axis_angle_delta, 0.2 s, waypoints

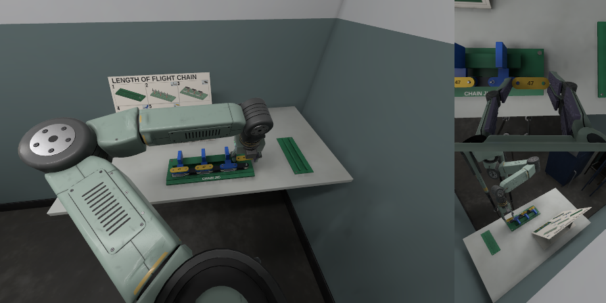R 648 -107 83, 36 -3 -93, 4 -100 4, 66. Base. Camera 237 -7 529, 70 -6 -71, -8 -100 0

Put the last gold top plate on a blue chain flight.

position: -0.2 4.5 -0.5; rotation: 0.98 0.14 0.16 2.2; gripper: 5.7
base: 0.0 -0.1 0.0
